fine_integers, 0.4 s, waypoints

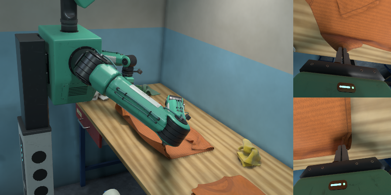R 459 -231 879, -16 -1 -99, 1 -100 1, 2. L 442 241 957, -11 -1 -99, -1 -100 1, 3. Base. Camera -334 -1460 1696, 45 81 -37, 89 -46 6
45867,-23114,87864,31182,213,-2521,165,44183,24139,95681,31303,-123,-1760,348,0,0,0

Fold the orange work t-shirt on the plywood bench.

48475,-23207,88726,30632,85,-6140,0,49157,24146,97415,31013,-105,-4863,603,-2,3,0
